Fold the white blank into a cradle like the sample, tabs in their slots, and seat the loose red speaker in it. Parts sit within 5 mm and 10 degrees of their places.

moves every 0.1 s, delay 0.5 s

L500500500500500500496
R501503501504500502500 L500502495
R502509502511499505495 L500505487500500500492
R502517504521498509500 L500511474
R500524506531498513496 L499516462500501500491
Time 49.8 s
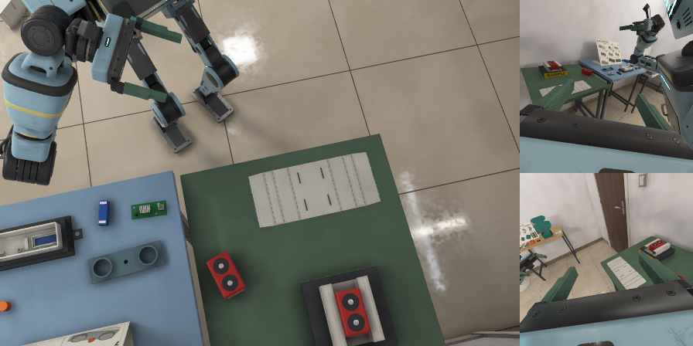C573 R457705364594530483482500402110e376749335 L531739448446507416416506554110e535791541

R496527508537499517500 L499519455
R491527509538500519496 L500520454501501499490
R486524510538501521500 L500521455501501499500
R481522510537503522496 L500521456501501499490
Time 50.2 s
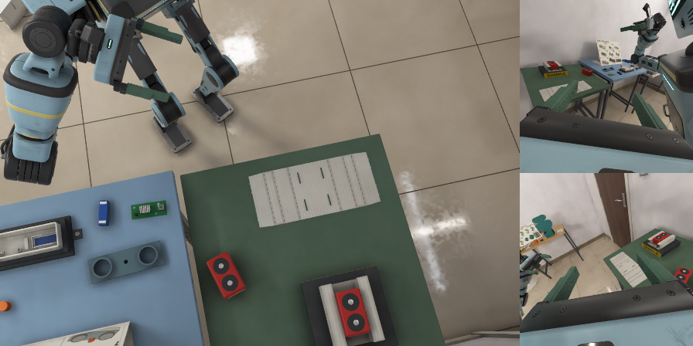C573 R458707365592536488483510402105e376749335 L531741445446507416416506554098e536790541

R478521510536505522500 L500522455
R477519510535506522496 L501522455502501499488
R478517509535508522500 L501523454503501498500
R480516509535510522496 L501524454504501498488
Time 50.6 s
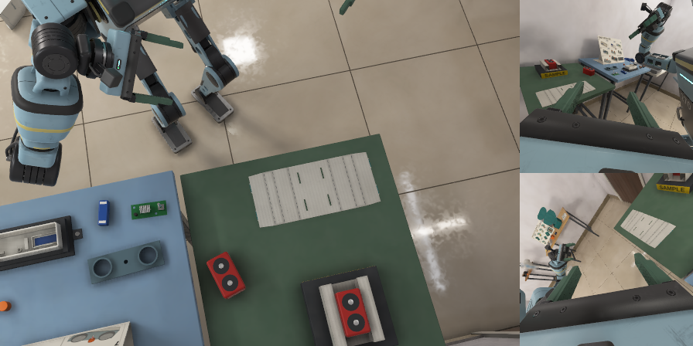C573 R455718368580558514475554420097e378751335 L531749426444508417417506556079e543786536

R485515508535512522500 L500525454505501497500
R490514507534514522496e477515508 L500526454507501496485
R496514505534516521500 L500526453508501496500
R503515504534518520497 L500526454509501495482
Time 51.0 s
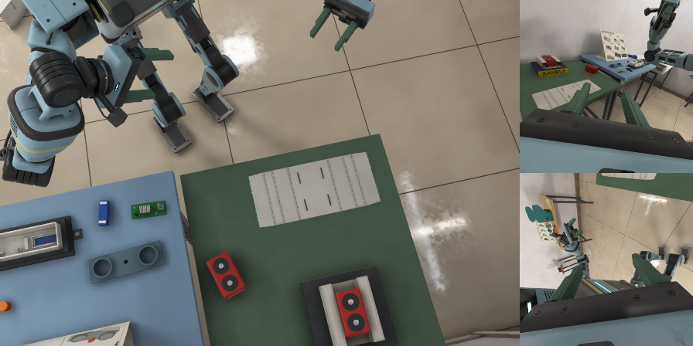C573 R446727373561567543447575459089e372754336 L531758407443511419419506558056e550785522

R509516502534520518500 L500526454511501494500
R515516501534521516496 L500525455512501493485
R521516500534521514500 L499525454513501492500
R526517499533521512497 L498524454514500491500
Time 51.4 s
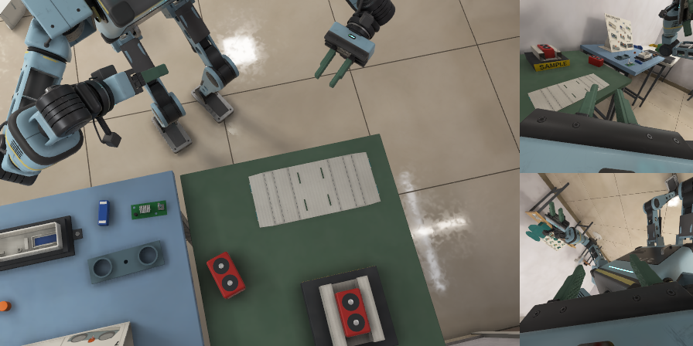C573 R440733376551557565421561509081e362760339 L531769387442520421420505560029e553788503

R530518498533522510500 L497523455515499490500
R532518498533522507497 L497522455515499490500
R533518497533521503500 L497522456514498490500
R535520496533521500497 L497524458514497490500
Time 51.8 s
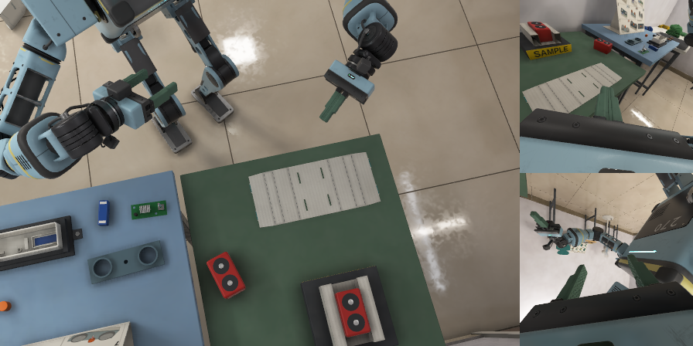C573 R445740377560535572420521556074e350765344 L531780367443537427422502562000e553786482

R535520496534521499500 L498523466512497490500
R534519496534520497500 L499520476509496492500
R533519497533519495500e516529506 L501515487506497494500
R533522497533519495497 L501509494504498496500
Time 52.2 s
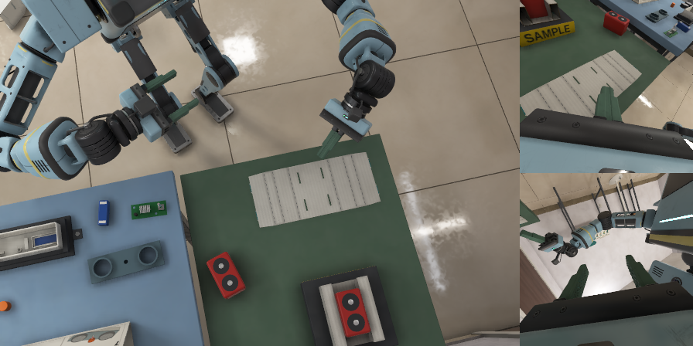C573 R458748376578511562441477578068e343769349 L530790348449559437422499562000e549777459

R533525495533520496500 L500503497
R532526496533521496500 L500501499
R529528497531523497500e542556536
R527532497530525499500e545554546
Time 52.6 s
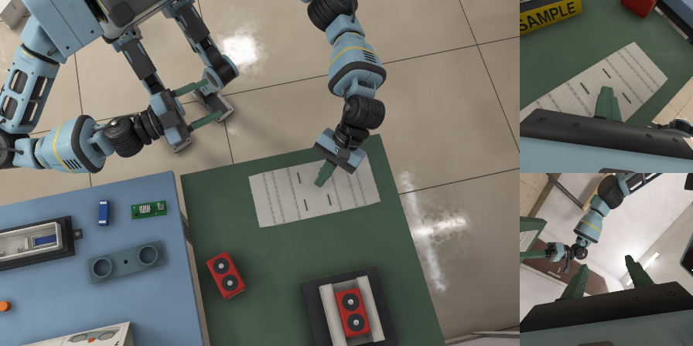C573 R472756375592484535463439570065e345779353 L529799335460574446419500559000e540768441

R521535497528527500500e546552560
R514539498526530502500e546547573
R504541498523533503500e542538582
R494540498518535503500e536526584
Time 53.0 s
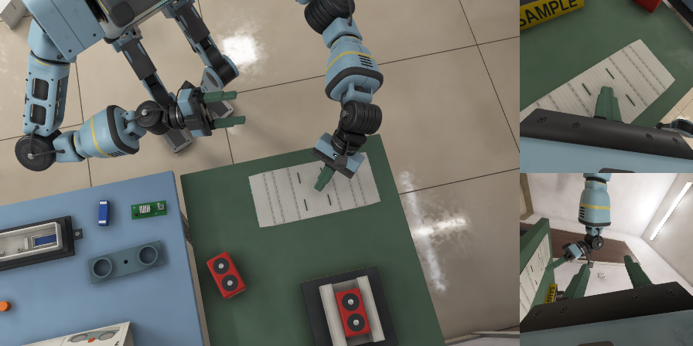C573 R486767373596471495476412541062e357799361 L530801334463577448419500558000e538767438

R486538498512538503500e534514577
R482534497507539504500e535504563
R484526497502534505500e534498545
R490517498499526506500e530495527
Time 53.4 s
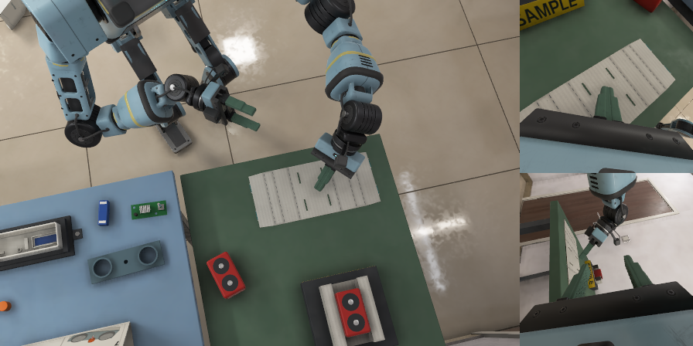C573 R494782372583485447488401510062e376821385 L530801334463577448419500558000e538767438

R496509498499517505500
R499504498499510503500
R499502498
hold
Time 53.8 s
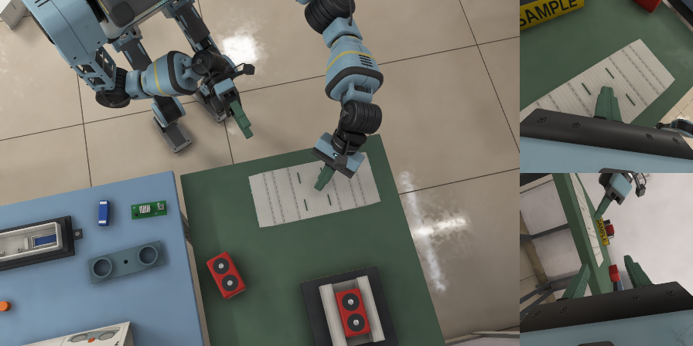C573 R488798371544500410494400498062e390828417 L530801334463577448419500558000e538767438

hold
hold
L500502500
L498512498
